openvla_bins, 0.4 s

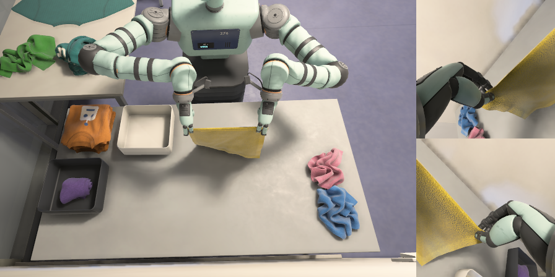R -62 -34 879, 3 44 90, -2 90 -44, 1, tips 15 33 103, 18 47 105, 3 46 104. L 174 -35 853, 2 45 89, 12 -89 45, 0, tips 12 -35 103, 18 -47 105, 3 -47 104. Base. Camera 1797, -3 -42 -91

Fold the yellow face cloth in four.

115 113 98 130 125 125 0 128 128 128 128 128 128 128 128 128 120 109 109 132 123 113 0 128 128 128 128 128 128 128 128 128 128 128 128
